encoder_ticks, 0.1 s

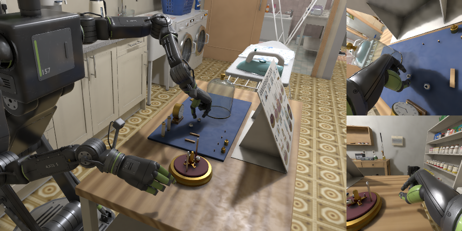R joints 13 13 -15 105 4 -38 51, 589 -128 77, 58 50 -64, 82 -36 46, 0, tips 15 37 124, 16 57 126, 6 44 75, -10 40 66, -21 39 59. L joints 94 50 -117 101 51 -79 101, 514 338 41, -9 10 -99, -75 -66 0, 13, tips 15 -28 124, 15 -67 126, 6 -44 74, -10 -40 66, -21 -39 60. Torso joints 438. Base. Camera 814 -677 596, -34 81 -47, 91 41 6
2191,2196,1880,3244,2097,1616,2630,0,15,37,124,16,57,126,6,44,75,-10,40,66,-21,39,59,3122,2621,720,3198,2625,1149,3197,13,15,-28,124,15,-67,126,6,-44,74,-10,-40,66,-21,-39,60,438,0,0,2048

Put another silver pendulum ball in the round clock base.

2191,2196,1880,3244,2097,1616,2630,0,15,37,124,16,57,126,6,44,75,-10,41,66,-21,39,59,3114,2619,719,3191,2620,1156,3199,12,15,-28,124,16,-66,126,6,-43,74,-10,-40,65,-21,-40,59,438,0,0,2048
